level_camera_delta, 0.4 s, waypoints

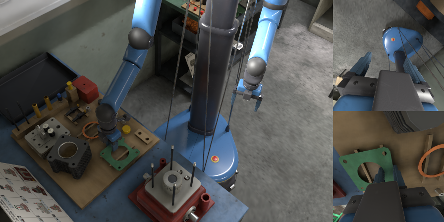R -210 1242 807, 0 100 0, -74 0 68, 27. L 365 1140 963, 0 100 0, -94 0 35, 94. Base. Camera 2040, 2 78 63, 100 -2 0

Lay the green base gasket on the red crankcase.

R504466495499500500473 L500500500500500500500 B500500500
